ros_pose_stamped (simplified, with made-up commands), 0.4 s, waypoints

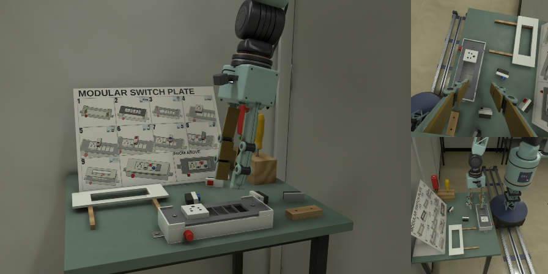R 490 -517 95, 20 4 -98, 7 -100 -3, 69. Camera 812 219 344, -33 -92 -20, -94 33 1
pose: {position: {x: 0.4901, y: -0.5167, z: 0.0948}, orientation: {x: -0.994, y: -0.034, z: -0.101, w: 0.018}}
gripper: {position: 0.0689}

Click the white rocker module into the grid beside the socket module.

pose: {position: {x: 0.4238, y: -0.5530, z: 0.0708}, orientation: {x: -0.998, y: -0.047, z: 0.047, w: -0.001}}
